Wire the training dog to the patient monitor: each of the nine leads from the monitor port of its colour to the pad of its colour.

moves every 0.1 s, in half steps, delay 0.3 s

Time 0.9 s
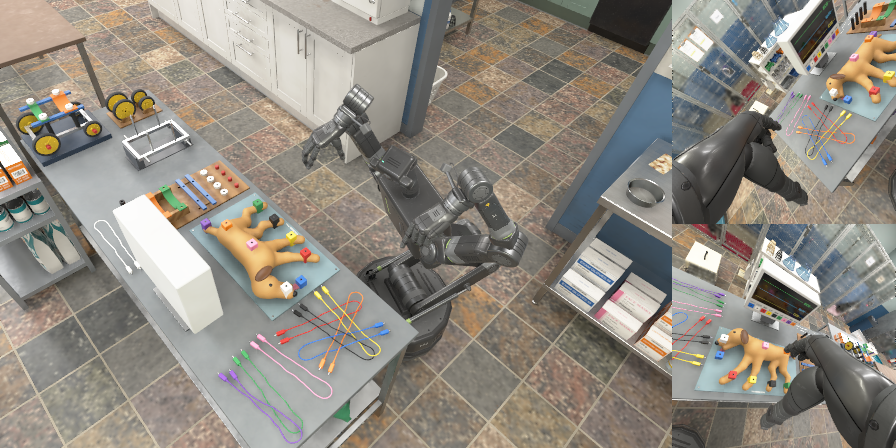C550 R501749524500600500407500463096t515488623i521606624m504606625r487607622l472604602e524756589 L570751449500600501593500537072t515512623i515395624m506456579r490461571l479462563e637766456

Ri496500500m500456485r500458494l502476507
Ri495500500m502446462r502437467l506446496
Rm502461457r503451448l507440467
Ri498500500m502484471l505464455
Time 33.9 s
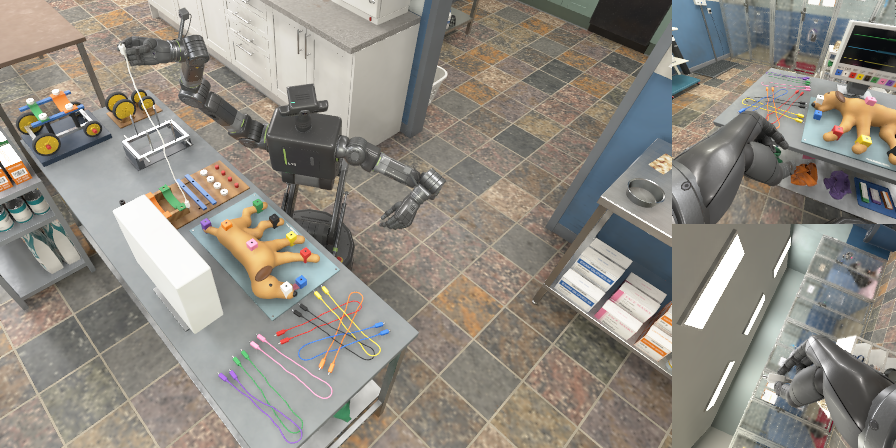C550 R366666534480466408402500522002t513534624i517557626m506545562r490543555l478542551e382748611 L555814519435574515523500597009t515471624i515436625m506456574r490460566l479461559e609835587

hold
hold
hold
hold
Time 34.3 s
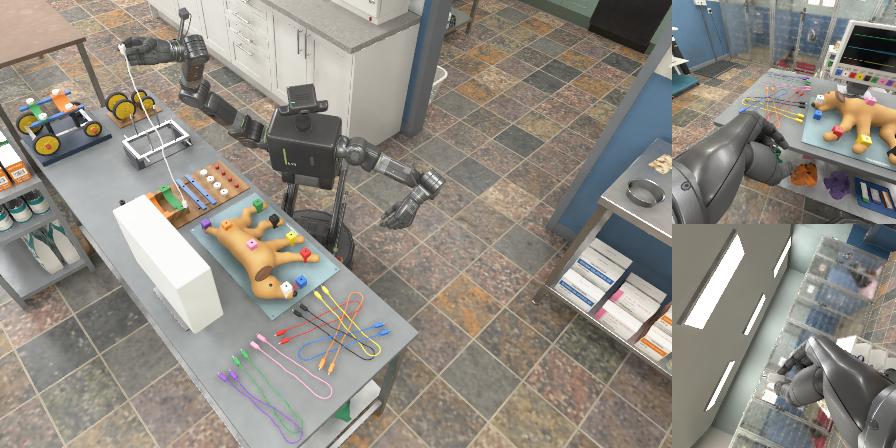C550 R366666534480466408402500522002t513534624i517557626m506545562r490543555l478542551e382748611 L555814519435574515523500597009t515471624i515436625m506456574r490460566l479461559e609835587

hold
hold
hold
B502503499
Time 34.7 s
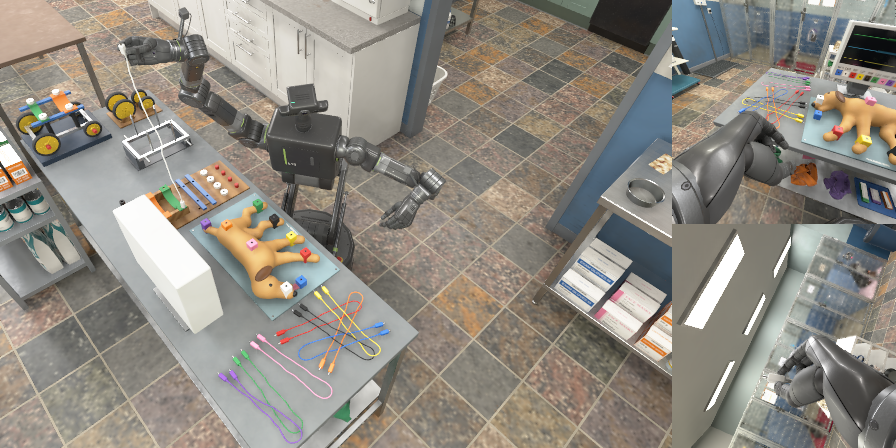C550 R366666534480466408402500522002t513534624i517557626m506545562r490543555l478542551e382748611 L555814519435574515523500597009t515471624i515436625m506456574r490460566l479461559e609835587

B505508498
B508514497
B511520497
B515526496
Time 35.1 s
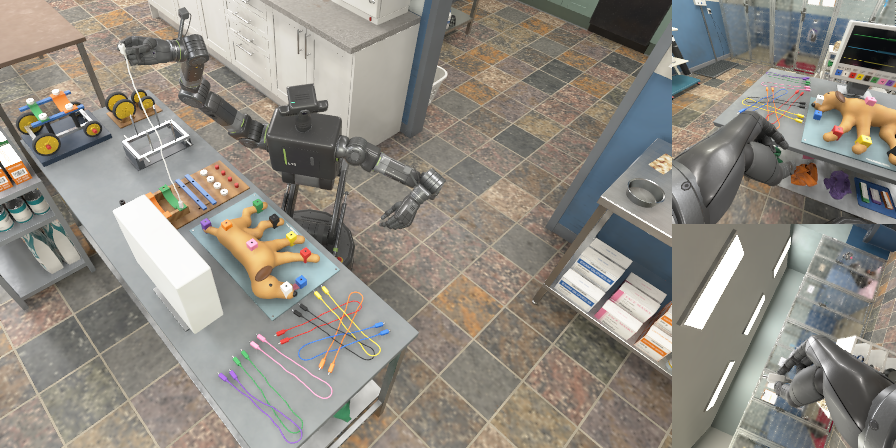C550 R366666534479466408402500522002t513534624i517557626m506545562r490543555l478542551e382748611 L555813519435575515523500597009t515471624i515436625m506456574r490460566l479461559e609835586

B518530494
B520534493
B523539492
B525543492
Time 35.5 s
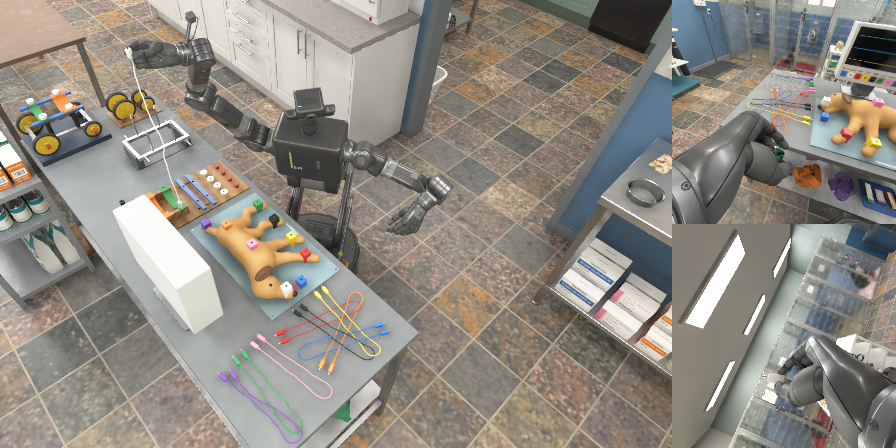C550 R372666530479466408403500523002t513534624i517557626m506545562r490543555l478542551e389748606 L561813512435575516524500597009t515471624i515436625m506456574r490460566l479461559e615835579

B527547491
B530552490
B532554489
B533557489
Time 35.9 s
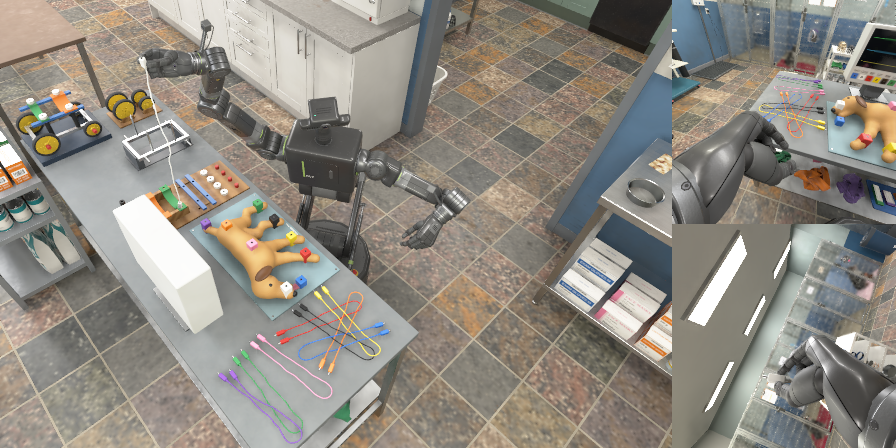C550 R384666519477466409403500525002t513534624i517557626m506545562r490543555l478542551e402748595 L572814498436574517526500597009t515471624i515436625m506456574r490460566l479461559e628835563

B535560489
B536562488
B536561488
B537562488
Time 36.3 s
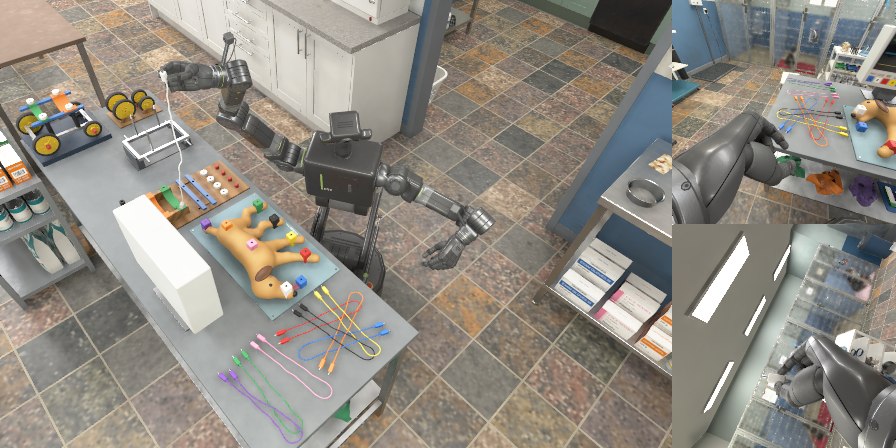C550 R402666503473466410404500528002t513534624i517557626m506545562r490543555l478542551e420748580 L590814474436575520529500596009t515471624i515436625m506456574r490460566l479461559e645835541

B538564488
B538564487
B537563488
B537563488
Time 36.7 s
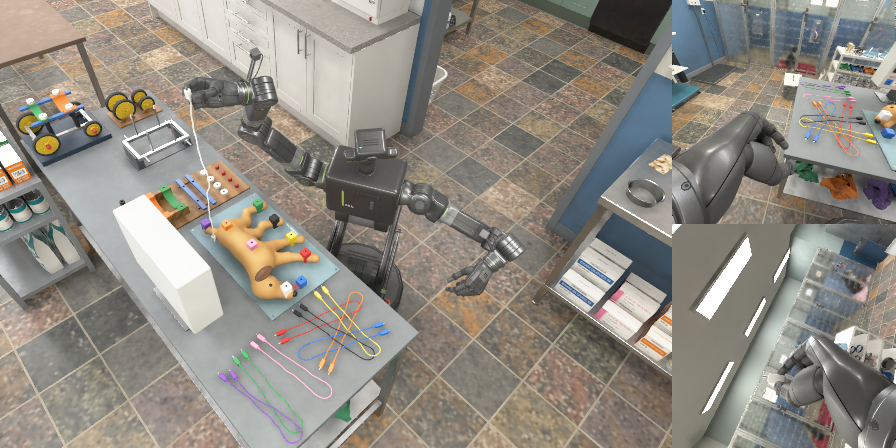C550 R421666485470466411405500532002t513534624i517557626m506545562r490543555l478542551e441748561 L607814450437574522533500594009t515471624i515436625m506456574r490460566l479461559e665835515

B536561488
B535560488
B533556489
B532554490
